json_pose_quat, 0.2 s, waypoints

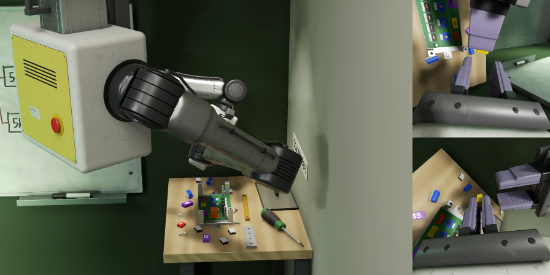R 479 171 159, 55 72 -42, 62 -1 78, 7. L 520 200 180, -62 1 -79, -56 69 45, 31. Base. Camera -656 -1280 884, 58 74 -34, 78 -63 -2
{"right": {"position": [0.479, 0.171, 0.159], "rotation": [0.036, 0.469, 0.701, 0.536], "gripper": 0.007}, "left": {"position": [0.520, 0.200, 0.180], "rotation": [0.297, 0.369, -0.870, -0.135], "gripper": 0.031}, "base": [0.000, 0.000, 0.000]}

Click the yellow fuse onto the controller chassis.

{"right": {"position": [0.479, 0.171, 0.165], "rotation": [0.035, 0.471, 0.700, 0.536], "gripper": 0.000}, "left": {"position": [0.519, 0.200, 0.185], "rotation": [0.299, 0.370, -0.869, -0.134]}}
